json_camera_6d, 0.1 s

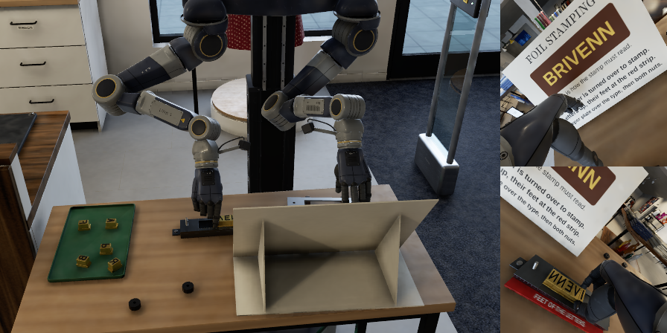R -92 137 1437, 0 84 54, 9 53 -84, 11, tips 15 28 124, 15 63 126, 7 45 63, -10 43 56, -22 41 51. L 234 90 1375, 0 84 54, -8 -54 84, 96, tips 15 12 123, 21 -106 124, 4 -106 125, -13 -107 122, -28 -104 102. Base. Camera 927, -1 -84 -54
{"right": {"position": [-0.092, 0.137, 1.437], "rotation": [0.996, -0.050, 0.078, 0.092, 0.533, -0.841], "gripper": 0.011, "thumb": [0.015, 0.028, 0.124], "index": [0.015, 0.063, 0.126], "middle": [0.007, 0.045, 0.063], "ring": [-0.010, 0.043, 0.056], "little": [-0.022, 0.041, 0.051]}, "left": {"position": [0.234, 0.090, 1.375], "rotation": [-0.997, 0.039, -0.066, -0.077, -0.536, 0.840], "gripper": 0.096, "thumb": [0.015, 0.012, 0.123], "index": [0.021, -0.106, 0.124], "middle": [0.004, -0.106, 0.125], "ring": [-0.013, -0.107, 0.122], "little": [-0.028, -0.104, 0.102]}, "base": [0.000, 0.000, 0.000]}

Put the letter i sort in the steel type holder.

{"right": {"position": [-0.092, 0.137, 1.437], "rotation": [0.996, -0.050, 0.078, 0.093, 0.533, -0.841], "gripper": 0.000, "thumb": [0.016, 0.040, 0.121], "index": [0.017, 0.051, 0.122], "middle": [0.007, 0.044, 0.063], "ring": [-0.010, 0.043, 0.055], "little": [-0.021, 0.041, 0.051]}, "left": {"position": [0.234, 0.090, 1.375], "rotation": [-0.997, 0.039, -0.066, -0.077, -0.537, 0.840], "gripper": 0.096, "thumb": [0.015, 0.012, 0.123], "index": [0.021, -0.106, 0.124], "middle": [0.004, -0.106, 0.125], "ring": [-0.013, -0.107, 0.122], "little": [-0.028, -0.104, 0.102]}, "base": [0.000, 0.000, 0.000]}
